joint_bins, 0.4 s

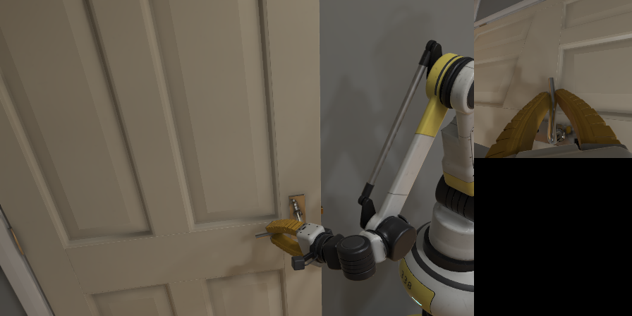R joints -18 21 149 -72 84 -6, 524 -95 1014, 40 -86 -31, 20 -25 95, 12. Torso joints 42. Camera 801 749 1849, -20 -80 -56, -95 31 -10

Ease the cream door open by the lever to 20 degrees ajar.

111 145 119 121 155 147 6 128
